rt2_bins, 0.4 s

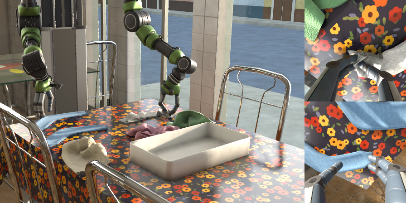R 292 -250 851, 2 0 -100, 67 -75 2, 59, tips 0 -39 145, 12 38 147, -12 38 147. L 444 296 800, 0 1 -100, -64 -77 -1, 0, tips 0 13 144, 12 -2 147, -12 -3 146. Base. Camera 2038 -905 1391, -79 55 -26, 56 83 2

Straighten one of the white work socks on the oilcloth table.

0 128 128 128 128 128 128 136 128 128 128 128 128 128 128 128 128 123 120 147 144 113 135 255 128 128 128 128 128 128 128 128 128 128 128 128
